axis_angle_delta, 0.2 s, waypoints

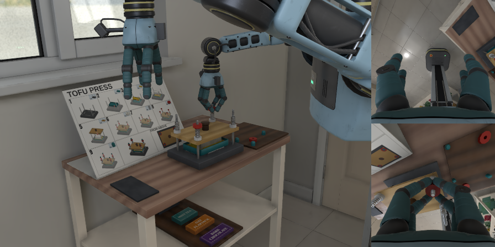R 375 -466 147, 0 0 -100, -87 -49 0, 1, tips 19 -10 130, 19 7 130, -19 11 130, -19 -9 130. L 495 86 347, 0 0 -100, 0 -100 0, 112, tips 19 66 131, 19 -66 131, -19 -66 131, -19 66 131. Base. Camera 334 778 489, 11 -95 -31, -99 -10 -3

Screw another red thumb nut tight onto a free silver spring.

right position: 0.0 0.1 0.0; rotation: -0.01 0.00 -1.00 35.0; gripper: 0.0; thumb: 0.0 0.2 -0.1; index: 0.0 -0.4 -0.2; middle: 0.0 -0.3 -0.2; ring: 0.0 0.4 -0.2
left position: 0.0 0.0 0.0
base: 0.0 0.0 0.0
